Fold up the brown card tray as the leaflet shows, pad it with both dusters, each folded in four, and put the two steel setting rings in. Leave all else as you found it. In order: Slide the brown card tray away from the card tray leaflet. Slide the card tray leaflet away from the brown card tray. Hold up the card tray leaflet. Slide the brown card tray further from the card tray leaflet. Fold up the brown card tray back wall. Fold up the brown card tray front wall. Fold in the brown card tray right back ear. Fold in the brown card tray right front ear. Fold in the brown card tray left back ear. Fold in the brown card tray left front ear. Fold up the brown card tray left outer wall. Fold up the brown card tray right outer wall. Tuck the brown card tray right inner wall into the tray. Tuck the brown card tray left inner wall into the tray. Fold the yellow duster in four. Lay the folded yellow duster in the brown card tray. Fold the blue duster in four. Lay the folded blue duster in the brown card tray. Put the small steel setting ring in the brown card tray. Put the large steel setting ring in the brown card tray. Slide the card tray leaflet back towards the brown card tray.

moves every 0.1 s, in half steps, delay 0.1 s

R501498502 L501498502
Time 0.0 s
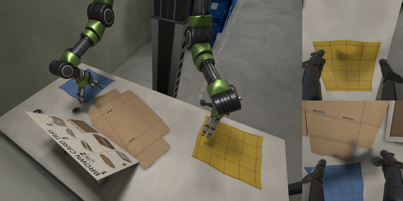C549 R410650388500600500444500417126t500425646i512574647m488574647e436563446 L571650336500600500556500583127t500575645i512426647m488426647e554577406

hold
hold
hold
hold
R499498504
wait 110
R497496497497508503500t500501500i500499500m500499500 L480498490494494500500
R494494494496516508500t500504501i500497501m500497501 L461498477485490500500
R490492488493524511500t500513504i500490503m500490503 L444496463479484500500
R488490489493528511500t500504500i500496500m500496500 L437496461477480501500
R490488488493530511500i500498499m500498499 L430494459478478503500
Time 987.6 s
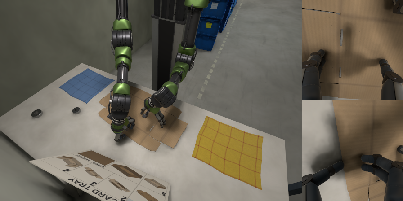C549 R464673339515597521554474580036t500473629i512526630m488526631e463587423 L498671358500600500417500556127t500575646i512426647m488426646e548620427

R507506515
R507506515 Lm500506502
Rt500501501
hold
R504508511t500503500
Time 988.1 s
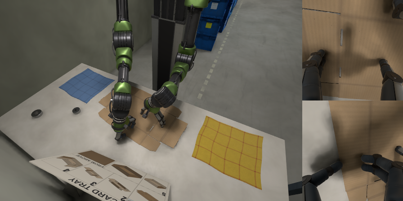C549 R465673340515597520555475580039t500470630i512526630m488526631e463589425 L498671358500600500417500556127t500575646i512426647m488426647e548620427

Rt500504500
hold
Rt500505500
R502506508t500506500
R501504508
R501502508t500506499
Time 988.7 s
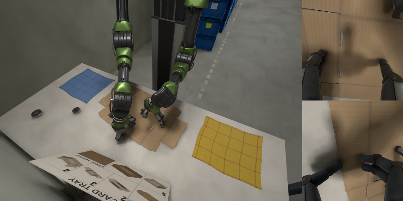C549 R465673340515597520555475580038t500471630i512526630m488526631e463589425 L498671358500600500417500556127t500575646i512426647m488426647e548620427

R501500508 Li500505501m500506501
R502500508t500506498
R502498508t500507498 Li500504501
R502496508 Lt500495501
R502494508
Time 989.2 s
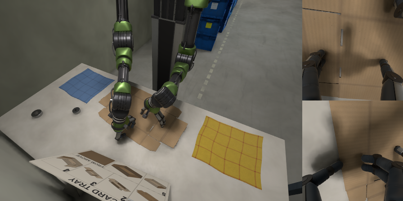C549 R465672340515597521554474580038t500471631i512526630m488526631e463589425 L498671358500600500417500556127t500575645i512426646m488426646e548620427

R502494508t500508497
R502494508 Lm500505503
R502494508 Lt500495502i500505502
R504494507t500508496 Lm500506503
R504494507 Li500505503
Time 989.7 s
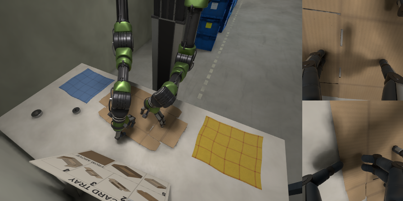C549 R465671340515597521554474580037t500472630i512526630m488526631e463590426 L498671358500600500417501556127t500575645i512426646m488426647e548620427

R504494507 Lt500496503
Rt500508497
R504496507
Lt500495502
hold
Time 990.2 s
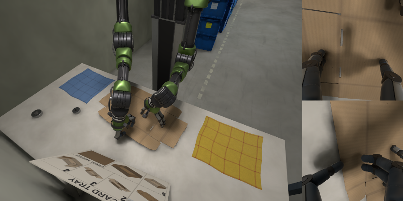C549 R465670340515597521555474580037t500472630i512526630m488526631e463591426 L498671358500600500417500556127t500575646i512426647m488426647e548620427

R504500507
Li500504501
hold
Rt500509497 Lt500496501
R504496507
R504494507
R505492509
R505490509
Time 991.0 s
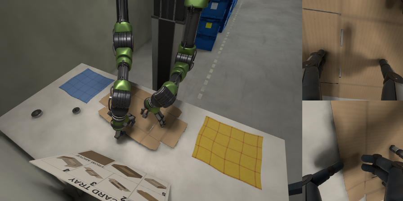C549 R465669341515596522554473580031t500478628i512526630m488526631e463591427 L498671358500600500417501556127t500575645i512426647m488426647e548620427

R502488506t500499500 Lm500505502
R501486504t500494502
R500488506t500493502
R499486509
R495486512
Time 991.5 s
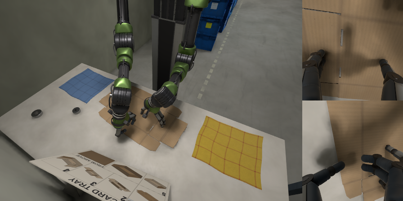C549 R466666342515596522554473580035t500474629i512526630m488526631e463593429 L498671358500600500417501556127t500575645i512426647m488426647e548620427

R493484513 Lt500496502
R494484514
R494486514
R494486514
R495486516
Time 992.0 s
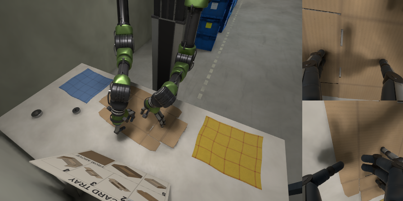C549 R465663345515596521554474580036t500473629i512526630m488526631e462597433 L498671358500600500417500556127t500575645i512426647m488426647e548620427

R495486518
R495486516
R497488518
R497490518
R497490518
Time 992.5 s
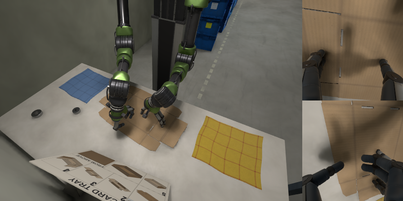C549 R464660348515596521554474580036t500473629i512526630m488526631e462600437 L498671358500600500417500556127t500575645i512426647m488426647e548620427

R497492516 Lt500495502
R499492515
R500494513
hold
hold
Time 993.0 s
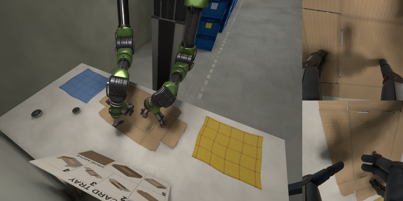C549 R463659351515596522554474580036t500473629i512526630m488526631e462602439 L498671358500600500417500556127t500575645i512426647m488426647e548620427

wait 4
R499500498
Lm500506501
hold
Lt500496502
Li500503502m500505502
hold
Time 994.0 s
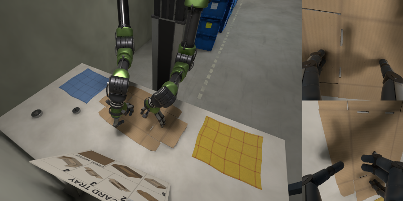C549 R463659351515596522554473580036t500473629i512526630m488526631e462602439 L498671358500600500417500556127t500575646i512426647m488427646e548620427

R500506494
R501516477
R502524461 L501514502i500504501
R502528453
R503528457 L501516502
R502526461 Lm500504502
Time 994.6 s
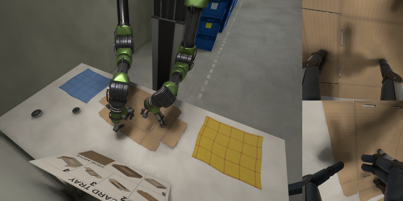C549 R464663345515596522554473580036t500473629i512526630m488526631e462597433 L498671358500600500417500556127t500575646i512426647m488426646e548620427

R502524466 L501518502
R501524470
R502522479 Lm500504502
R501520485 L501520502
R499520492 Lt500496501
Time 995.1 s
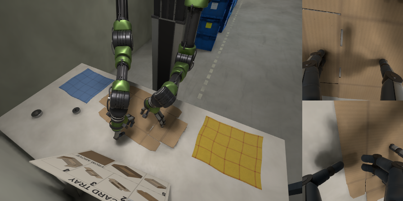C549 R465669338515596522554473580036t500473629i512526630m488526631e463585422 L498671358500600500417500556127t500575646i512426647m488426647e548620427

R499520496 Lm500504502
R500518500
R501518502e501496496
R501514502
R501512502
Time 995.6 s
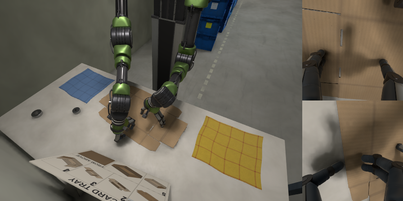C549 R465673337515596522554473580036t500473629i512526630m488526631e463582419 L498671358501600500417501556127t500575645i512426646m488426647e548621427

R501508502
R503504503t500499501 Lt500496502i500505501
R504504505
R504504507
R505504509 Li500504502
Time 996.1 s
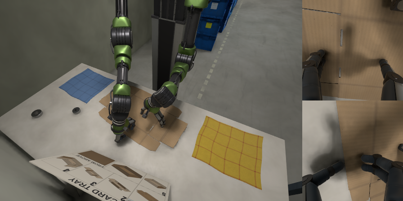C549 R465674338515597521554474580035t500474629i512526630m488526631e463583420 L498671358500600500417501556127t500575645i512426646m488426647e548621427

R506504511t500498502
R506504511
R508504512
R509506514
R509506514
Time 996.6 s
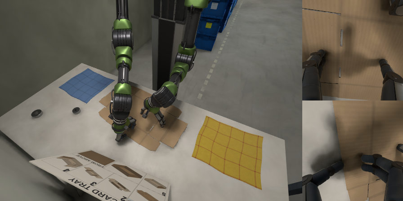C549 R466673339515597521554474580036t500473629i512526630m488526631e463586422 L498671358500600500417501556127t500575645i512426647m488426647e548621427

R507506515
R506504513
R506502511t500502500
R505502509t500503500
R502500508t500504499 Lm500505501
